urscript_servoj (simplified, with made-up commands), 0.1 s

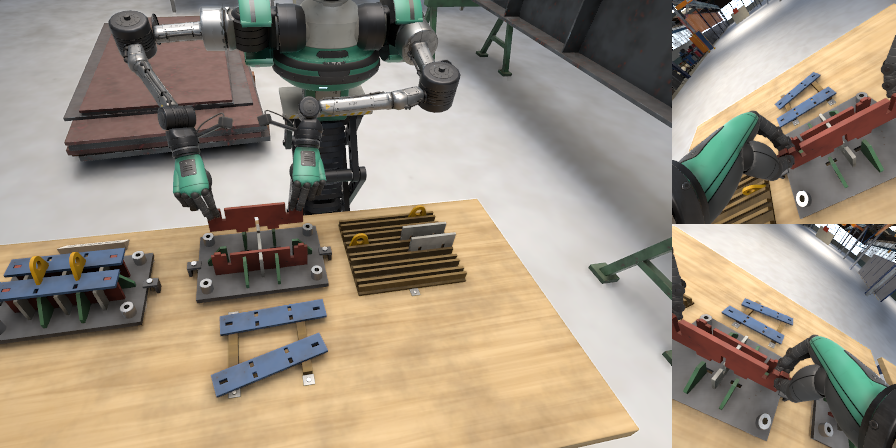R joints 81 92 -94 117 69 -38 38, 448 -351 163, 4 17 -98, 100 1 4, 2, tips 16 39 124, 24 56 125, 10 55 125, -10 43 56, -22 42 51. L joints 81 6 -94 95 39 -79 98, 449 -154 165, 5 -17 -98, -100 0 -5, 2, tips 16 -37 124, 24 -54 126, 9 -54 125, -11 -43 56, -22 -42 51. Torso joints 375. Base. Camera 1193 -227 794, -71 17 -68, 19 98 4
right: servoj([1.4055, 1.5981, -1.6374, 2.0471, 1.1994, -0.6696, 0.6545])
right: rq_move(251)
right: set_thumb([0.016, 0.039, 0.124])
right: set_index([0.024, 0.056, 0.125])
right: set_middle([0.010, 0.055, 0.125])
right: set_ring([-0.010, 0.043, 0.056])
right: set_little([-0.022, 0.042, 0.051])
left: servoj([1.4118, 0.1045, -1.6352, 1.6572, 0.6786, -1.3799, 1.7153])
left: rq_move(251)
left: set_thumb([0.016, -0.037, 0.124])
left: set_index([0.024, -0.054, 0.126])
left: set_middle([0.009, -0.054, 0.125])
left: set_ring([-0.011, -0.043, 0.056])
left: set_little([-0.022, -0.042, 0.051])
set_torso([0.375])
set_base([0.000, 0.000, 0.0000])

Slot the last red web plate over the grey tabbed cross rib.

right: servoj([1.3966, 1.5961, -1.6428, 2.0443, 1.1871, -0.6575, 0.6611])
right: rq_move(255)
right: set_thumb([0.019, 0.068, 0.110])
right: set_index([0.021, 0.044, 0.120])
right: set_middle([0.005, 0.040, 0.117])
right: set_ring([-0.010, 0.042, 0.056])
right: set_little([-0.021, 0.041, 0.051])
left: servoj([1.4030, 0.1081, -1.6421, 1.6593, 0.6658, -1.3718, 1.7210])
left: rq_move(255)
left: set_thumb([0.019, -0.066, 0.110])
left: set_index([0.020, -0.037, 0.119])
left: set_middle([0.005, -0.041, 0.117])
set_base([0.000, 0.000, -0.0001])
